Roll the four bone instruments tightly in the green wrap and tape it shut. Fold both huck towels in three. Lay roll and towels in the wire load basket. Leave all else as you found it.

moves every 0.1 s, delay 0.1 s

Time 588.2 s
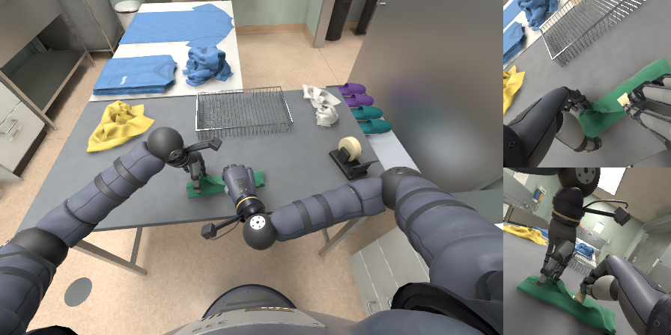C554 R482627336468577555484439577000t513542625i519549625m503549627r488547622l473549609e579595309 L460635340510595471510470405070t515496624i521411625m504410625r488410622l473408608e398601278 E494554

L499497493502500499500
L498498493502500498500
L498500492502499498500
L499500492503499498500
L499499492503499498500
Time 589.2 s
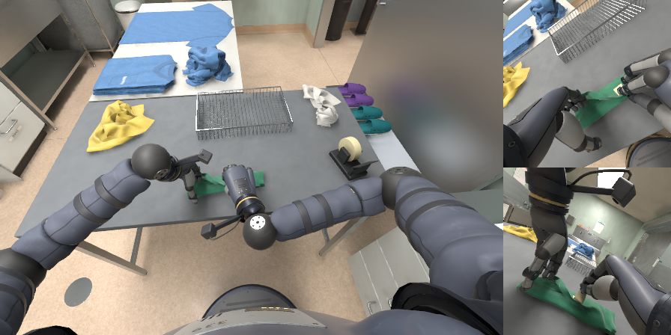C554 R482627336468577555484439577000t513542625i519549625m503549627r488547622l473549609e579595309 L459634332516596478510476403070t515496624i521411625m504410625r488410622l473408608e392602268 E494554

L499501490
L498501491
L498499491
L498498491
L499497491
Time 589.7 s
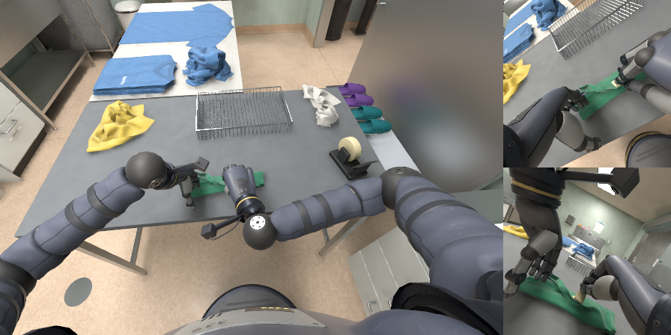C554 R482627336468577555484439577000t513542625i519549625m503549627r488547622l473549609e579595309 L458634327516596478510476403070t515496624i521411625m504410625r488410622l473408608e390602265 E494554

L498495492
L498494493
L498495494e495495499
L499496495
L499497497
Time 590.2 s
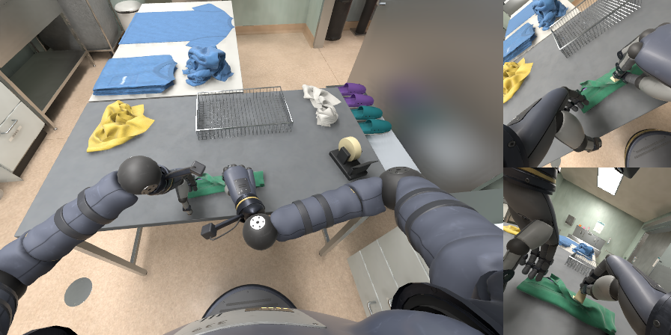C554 R482627336468577555484439577000t513542625i519549625m503549627r488547622l473549609e579595309 L457632323516596478510476403070t515496624i521411625m504410625r488410622l473408608e387600263 E494554

L500499498
hold
hold
hold
R500501498502500501500 L500499504501499499500t500503500i500497500m500497500r500497500l500497499
R500501497505500502500 L500498509503498499500
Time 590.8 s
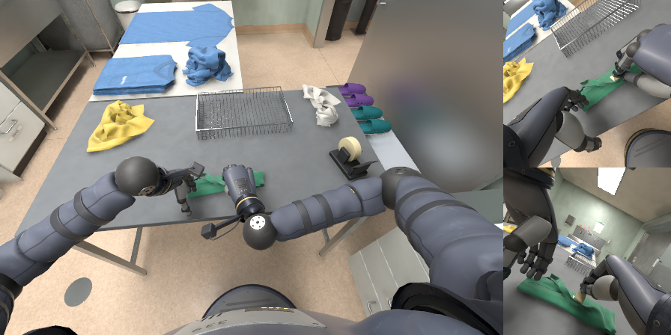C554 R482627336468577555485438577000t513542625i519549625m503549627r488547622l473549609e579595309 L457631322517596478510476403071t515496624i521411625m504410625r488410622l473408608e387600263 E494554

R500502494508500503500 L501497513505498498500m500498500
R501502493510499503500e498506496 L502497516506498497500
R501502492511499502500e498505497 L503498517506497497500
R501502493510500502500e497506496 L505498517506497498500
R501504492510500503500e498508494 L507499517506498499500
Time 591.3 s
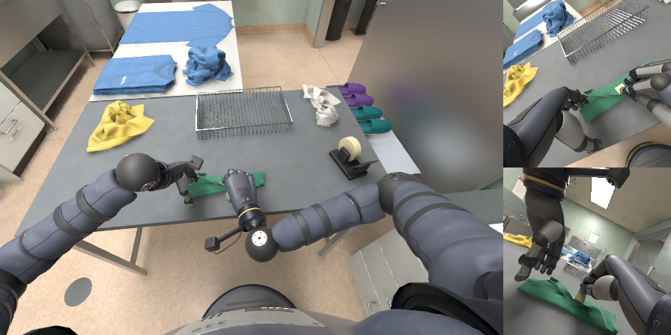C554 R482627334465567566487427567000t513542625i519549625m503549627r488547622l473549609e579598307 L458630330521597487513484402076t515499624i521408625m504408625r488408622l472406607e388601264 E494554

R502504492510499503500e498508494 L509501517505499500500
R502505493510499502500e498507495 L510502516504499500500
R502505495508499502500e497506496 L510501515504500501500
R501504496506499502500e498504497 L508501512504500501500
R501503496505500502500 L506501508
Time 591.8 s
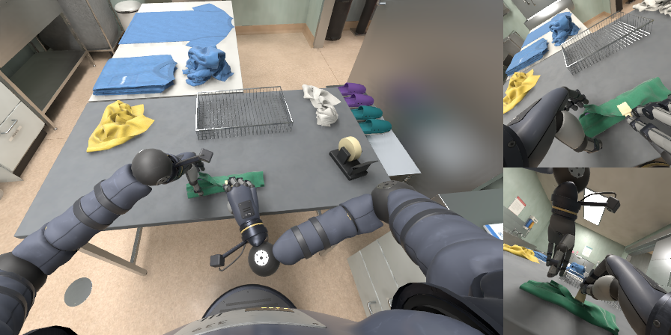C554 R482629330461551576490415552000t513542625i519549625m503549627r488547622l473549609e577602304 L463630340521598496515493401076t515499624i521408625m504408625r488407622l472406607e394604269 E494554

hold
hold
hold
L500500500
L501501500501499500500
L503502500501499501500
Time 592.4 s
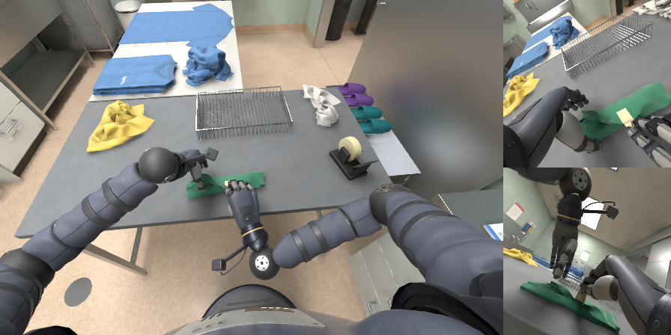C554 R483630330460548578491413549000t513542625i519549625m503549627r488547622l473549609e577602304 L464631341521598498515494401076t515499624i521408625m504408625r488407622l472406607e395604270 E494554

L505503500501500502500
L505503500501500503500
L505504500501500503500
L505504500501500502500
L505503500501500502500
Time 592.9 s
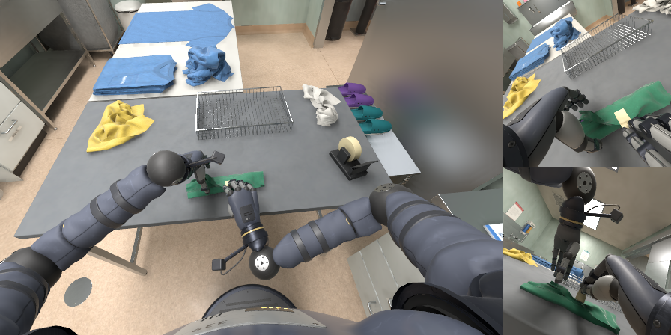C554 R483630330460548578491413549000t513542625i519549625m503549627r488547622l473549609e577602304 L466633341517599500516497401076t515499624i521408625m504408625r488407622l472406607e398606271 E494554

L505503500501500503500
L505504501
L504505501500500502500
L503505500500500502500
L504504500501500502500
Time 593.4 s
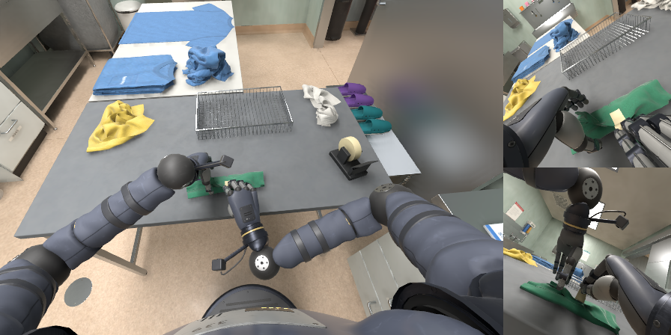C554 R483630330460548578491413549000t513542625i519549625m503549627r488547622l473549609e577602304 L468635342513599501516499401076t515499624i521408625m504408625r488407622l472406607e401607272 E494554

L504504500501500502500
L503504500
L502505500500500501500
L502506500
L501506500
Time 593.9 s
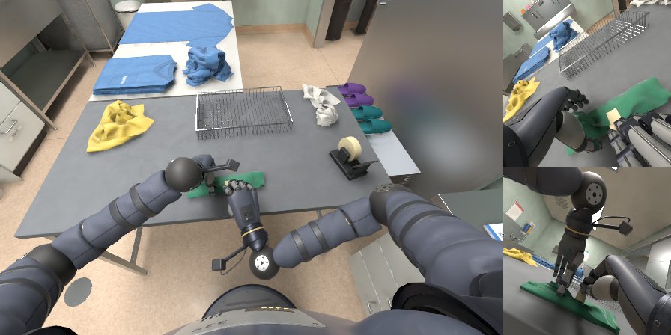C554 R483630330460548578491413549000t513542625i519549625m503549627r488547622l473549609e577602304 L470637342510599502516500401076t515499624i521408625m504408625r488408622l472406607e403608272 E494554

L501506500
L501505500
L501505500
L501505500
L500506500
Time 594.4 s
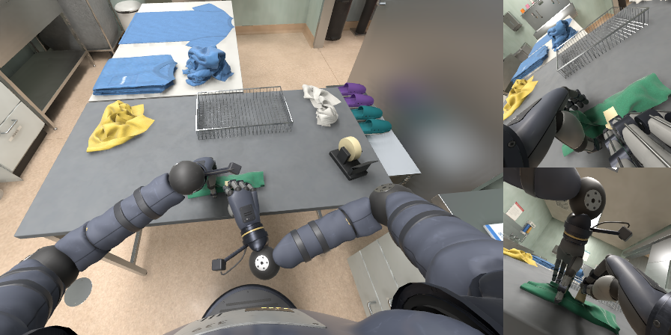C554 R483630330460548578491413549000t513542625i519549625m503549627r488547622l473549609e577602304 L470641342510599502516500401076t515499624i521408625m504408625r488407622l472406607e403609272 E494554

L500504500
hold
hold
L501500499501500502500
L501501499501501504500
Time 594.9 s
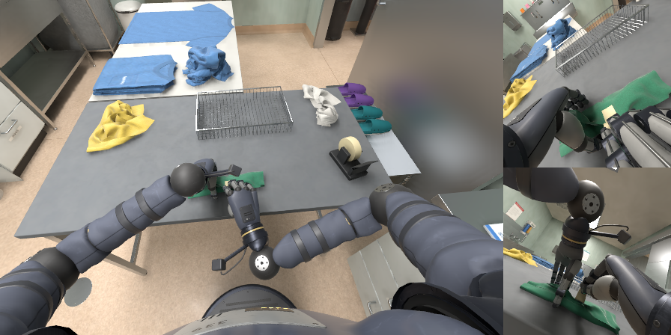C554 R483630330460548578491413549000t513542625i519549625m503549627r488547622l473549609e577602304 L470642342510599502516500401076t515499624i521408625m504408625r488408622l472406607e403609271 E494554

L501501499
hold
hold
Lt500491500i500509500m500508500r500507500l500508502
Lt500488500i500513500m500512500r500511500l500511502
L500500500500499501500t500488500i500513500m500512500r500511500l500511501
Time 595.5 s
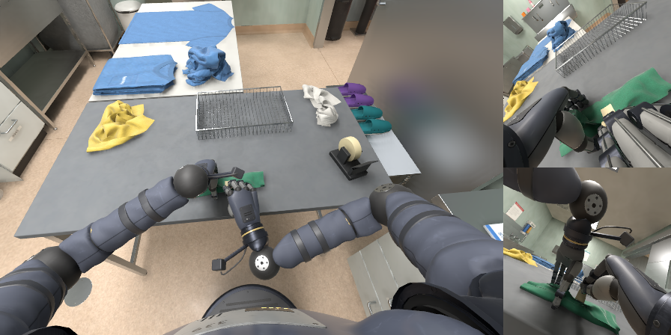C554 R483630330460548578491413549000t513542625i519549625m503549627r488547622l473549609e577602304 L470642342507600503515501401067t515495624i521413625m504412625r488411622l473410609e404609272 E494554

Lt500489500i500512500m500512500r500511500l500512500
Lt500490500i500505500m500505500r500506500l500504500
Li500505500m500505500r500505499l500505500
Lt500499500i500502500m500501500r500506499l500505500
Lt501495499i500505499m500503499r500507500
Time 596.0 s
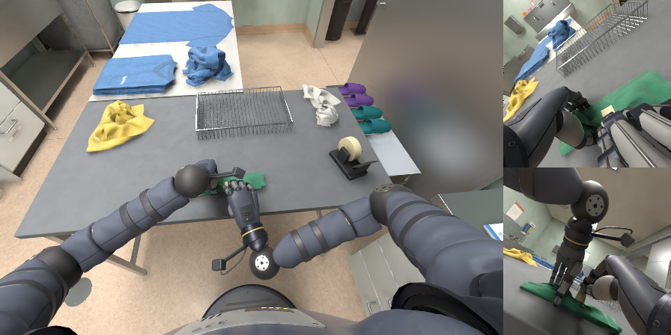C554 R483630330460548578491413549000t513542625i519549625m503549627r488547622l473549609e577602304 L470642342506600503516502401048t515486625i521423626m504423626r488424622l472423609e405609272 E494554

L500500500t501489498i500507499m500505499l500504500
hold
hold
Lt500491499r500504499l500501500
hold
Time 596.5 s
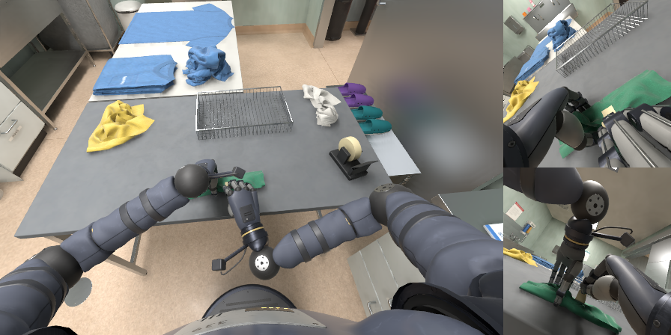C554 R483630330460548578491413549000t512542625i519549625m503549627r488547622l473549609e577602304 L470642342506600503516502401047t516486624i521424625m504425625r488427622l472428609e405609272 E494554

hold
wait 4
R500500499501500499500
R500501498
R500502497
R500503497501499500500
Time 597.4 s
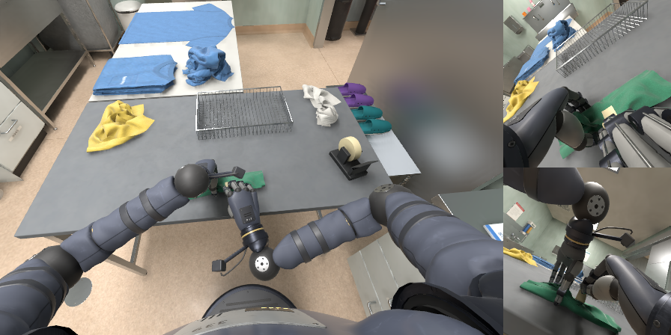C554 R483630329460548578490413549000t512542625i519549625m503549627r488547622l473549609e577603303 L470642342506600502516501401047t516487624i521425625m504426625r487428622l472429609e405609272 E494554

R500504496
R501504496501500500500
R501503496
R500503496501500500500
R500503496
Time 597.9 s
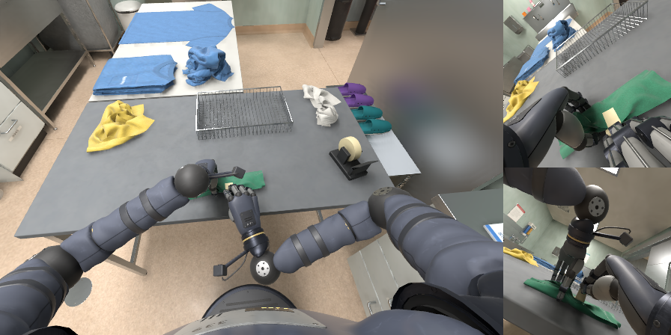C554 R483632327460546579490412547000t513542625i519549625m503549627r488547622l473549609e576604302 L470642342506600502516501401047t516487624i521425625m504426625r487428622l472429609e405609272 E494554

R500503496
R500502497501500501500
R501501498
hold
L500501500501500500500
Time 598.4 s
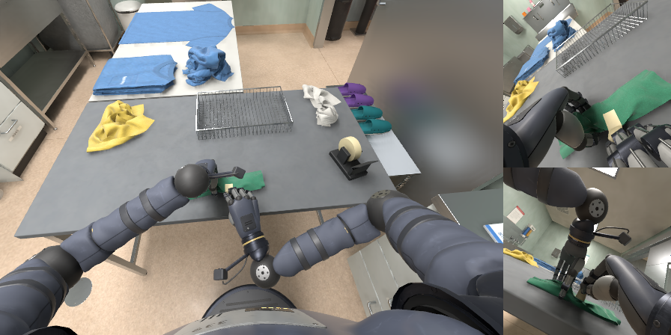C554 R483633326459545579491411546000t513542625i519549625m503549627r488547622l473549609e576605301 L470642342506600502516501401047t516487624i521425625m504426625r487428622l472429609e405609272 E494554

hold
hold
R500501499 L500501500500500500500
R500502498499501500500
R500503496
R501503496m501492495
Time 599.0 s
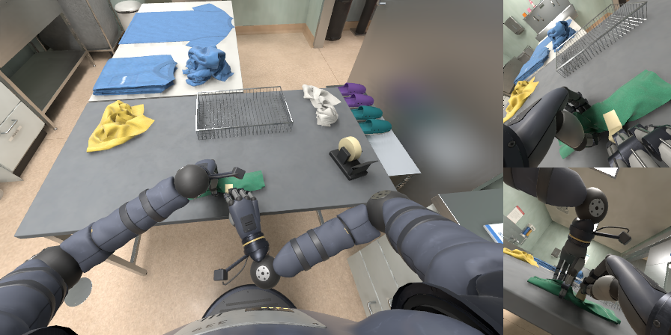C554 R483634325460546579491412546000t512542625i519549625m503549627r488547622l473549609e576606301 L471642342506600503516502401047t516487624i521425625m504426625r487428622l472429609e404609272 E494554

R501504496501500500500
R501504496
R501503496
R501503496
R501503497
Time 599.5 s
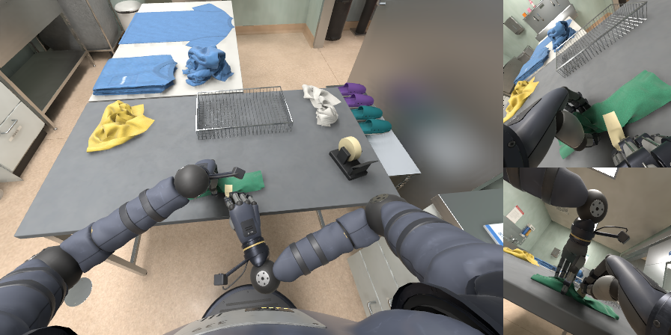C554 R483635323460545580491411545000t512543625i519549625m503550627r488547622l473549609e575607299 L471642342506600503516502401047t516487624i521425625m504426625r487428622l472429609e404609272 E494554

R500503497
R500502497501500500500e497500501
hold
R500501499
hold
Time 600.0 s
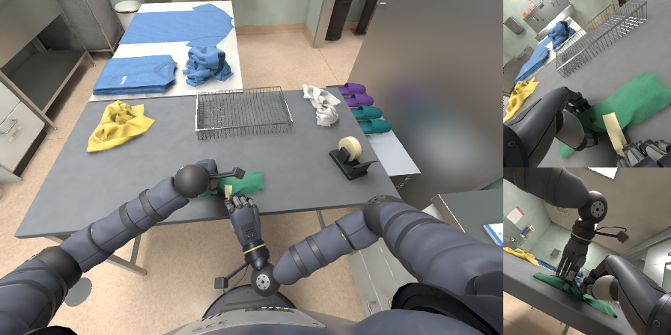C554 R483637322460544580491411544000t512543625i519549625m503550627r488547622l473549609e575607299 L471642342506600503516502401047t515488624i521425625m504426625r487428622l472429609e404609272 E494554

hold
hold
hold
R501498499 L499500501497500499500
R501497499 L499498502494500499500
R501497500 L499497503492499499500
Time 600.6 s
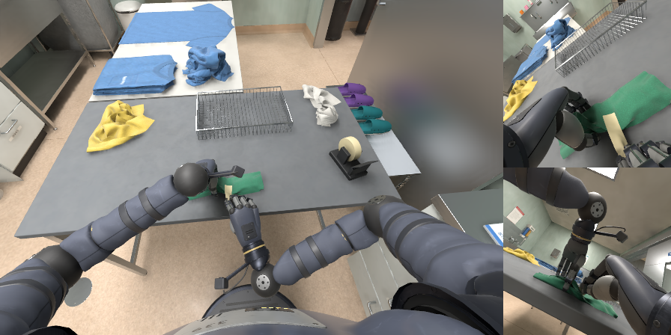C554 R484636322460544580491411544000t512543625i519549625m503550627r488547622l473549609e575607299 L470642342507600498516497401045t515487624i521426625m504427625r487429622l472429609e405609273 E494554

R501498501 L500498502492500499500r500503500l500501500e502494511
R500498501 L500498502492500499500t500491500i500504500m500502500r500504500l500502500
R500498501 L499497502492500499500t500491500i500505500m500503500
R500498501 L500497502492500499500t500491499i500505499m500503499r500503500l500503500
R500499502 L500498502492500499500i500505500m500504500r500504500l500504500
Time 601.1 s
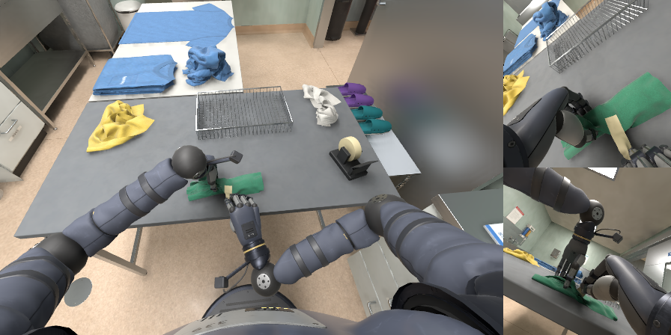C554 R484635322460544580491411545000t512543625i519549625m503550627r488547622l473549609e575607300 L470640342509598483516482403029t515475624i521431625m504430625r487433622l472431609e407606278 E494554

R500499502 L500498502492500498500t500498500r500504500l500504500
R500499502 L500498502493500498500t500501500l500503500
R500498502 L500498501492500499500m500502500r500503500l500503500
R500498503 L500498501492500499500m500502500r500503500l500503500
R500499503 L500498502492500499500t500501501
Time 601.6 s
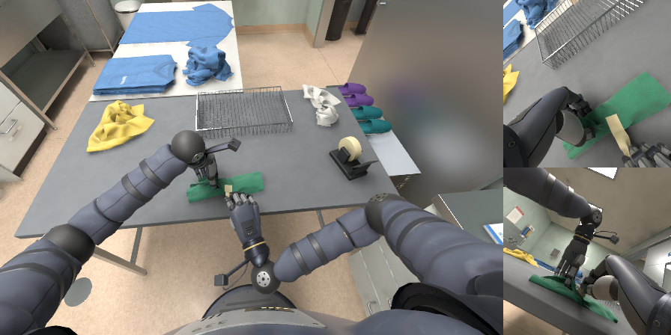C554 R484634324460544580491411545000t512543625i519549625m503550627r488547622l473549609e576606300 L470639343512594469515467407025t515474623i521434625m504434625r487438622l472436609e409605282 E494554

R500499503 L500499502492500499500t500502501
R500499503 L499499502492500499500t500501501r500501500
R500499502 L499498502493500499500i500501500m500501500r500501500l501501500
L500498502496500499500
Lt500499500i500502500r500501500l500502500
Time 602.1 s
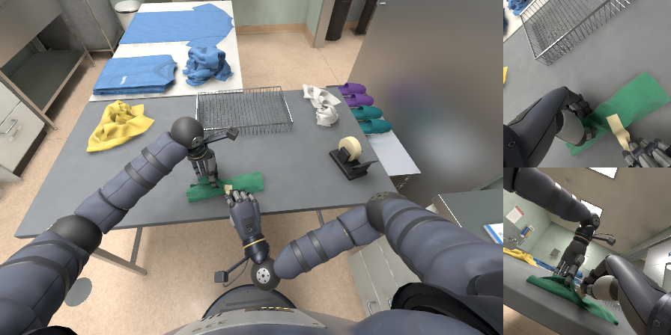C554 R484634325460544580491411545000t512543625i519549625m503550627r488547622l473549609e576606301 L470638343514589457514455412025t515475624i521435625m504436625r488440622l473438609e412603286 E494554

R499500500 Lm500501500r500501500
hold
R500500500 Lt500499500m500501500r500501500
L499500499i500501500r500501500
L496498499501499498500m500501500l500501500
L493496498502498497500t500499500r500501500
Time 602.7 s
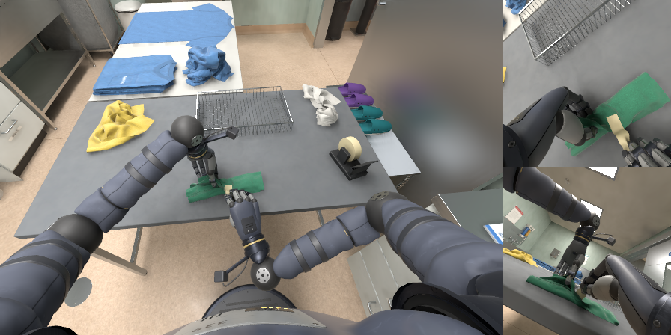C554 R483634325460544580491411545000t512543625i519549625m503550627r488547622l473549609e576606301 L470638343514589457514455412023t515474624i521436625m504437625r488442622l472440609e411603285 E494554

L491496497503498496500i500501500m500501500r500501500
L492496498503498496500
L496497499t500499500i500501500m500501500r500501500l501501500
L498499500r500501500
Li500501500
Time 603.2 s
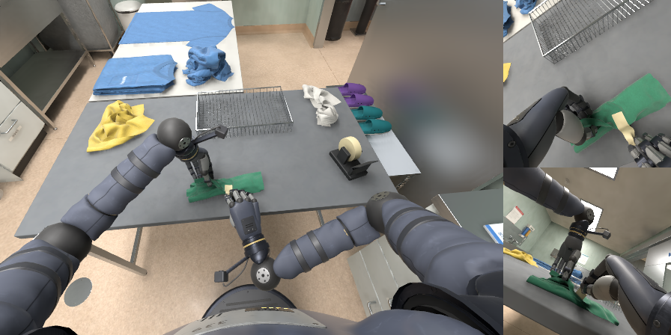C554 R484634325460544580491411545000t512543625i519549625m503550627r488547622l473549609e576606301 L467637343520590461514458410021t515473624i521438625m504438625r488443622l472441609e407604282 E494554

L500500500t500499500m500501500r500501500l500501500
Li500501500
Lt500497499i500502500m500502500r500501500
Lt500492498i500505499m500503500r500501500l500501500
L501500500t501486496i500507498m500504499
Lt501484495i500508497m500505498r500501500l500501500
Li500506498r500501500l500501500
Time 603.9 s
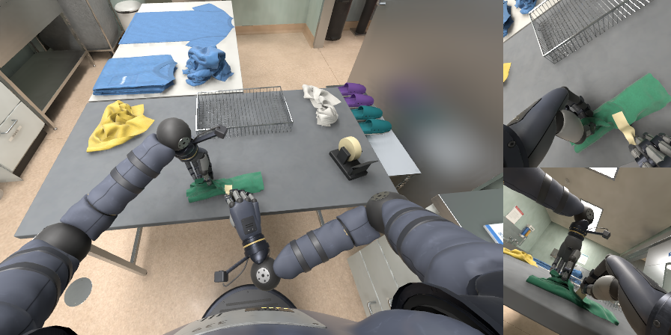C554 R483634325460544580491411545000t512543625i519549625m503550627r488547622l473549609e576606301 L467637342520590461514458411004t516462622i521444624m504442624r488445622l473443609e407604282 E494554

Lt500494498r500502500l500501500
Lt500495499i499504499m500501500l500501500
Lt501495499i499505499l500502500
Lt501494498m500502500r500502500
Lt501493498i500506498l500502500
Li500507498m500503500r500502500l500502500
hold
Lt501492498r500502500l500502500
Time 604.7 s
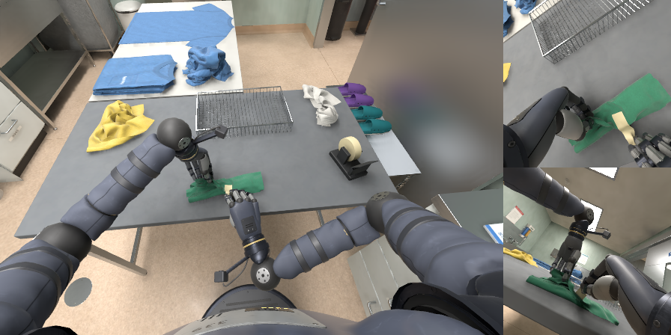C554 R483634325460544580491411545000t512543625i519549625m503550627r488547622l473549609e576606301 L467637343520590461515458411000t516458622i521446625m504448624r488449622l472447609e407604282 E494554

Lt501491497i499508497m500502499
Lm500502499r500502500
Li499509497m500503500l500501500
hold
Lt501491497
L499499499502501499500t501490496i500510497r500501500l500501500
L499498497504501499500t501489496m500502499
L498497495506500500500m500503499r500501500l501502500
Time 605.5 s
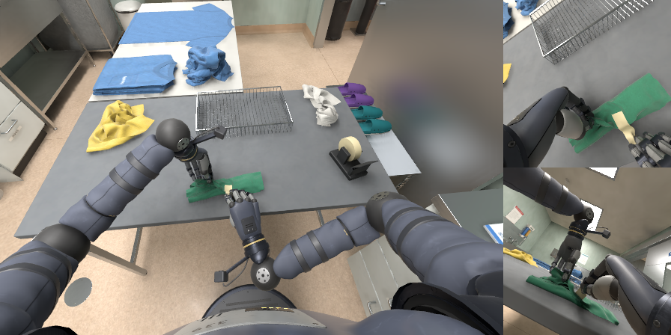C554 R483634325460544580491411545000t512543625i519549625m503550627r488547622l473549609e576606301 L467636342521591463513460409000t516458622i521446625m504449624r488452622l472449609e406604280 E494554

L498497493508499500500i499510496r500501500
L498498492509499500500t501488496
L498498493509499499500r500501500
L497499493508499499500
L498500493508500499500i499511496m501503498
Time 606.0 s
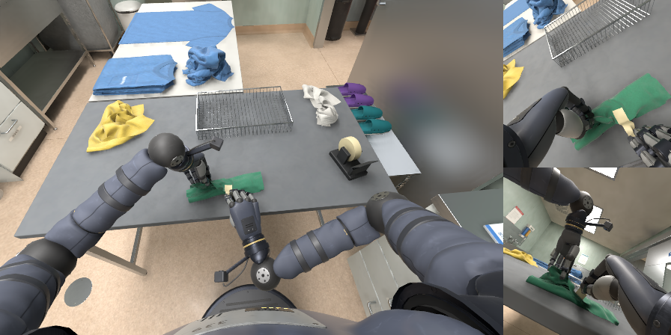C554 R483634325460544580491411545000t512543625i519549625m503550627r488547622l473549609e576606301 L465635339522595478515475404000t516458623i521446626m504450625r488453622l473451609e401606273 E494554

L498501492509500499500t501488495
L498502492509500499500
L497502493509500499500
L498502493508499499500
L498503493508499499500e491500485
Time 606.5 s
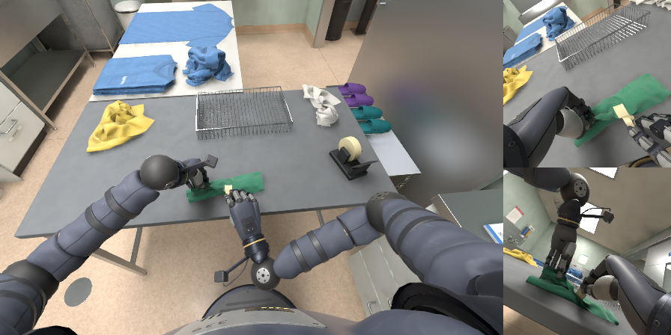C554 R483634325460544580491411545000t512543625i519549625m503550627r488547622l473549609e576606301 L464636336523597494515491402000t516458623i521446626m504450624r488453622l473451609e396608264 E494554

L498503494507500499500
L498501495505500499500
L499501496504500500500
hold
hold
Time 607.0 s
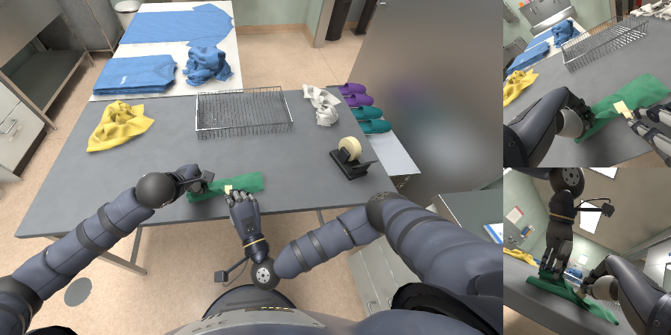C554 R483634325460544580491411545000t512543625i519549625m503550627r488547622l473549609e576606301 L463637334524597503515500401000t516458623i521446626m504449624r488453622l473451609e393608258 E494554

hold
hold
L500500498502499500500
L499501497503497500500
L498502496503497500500
L498502496503498501500
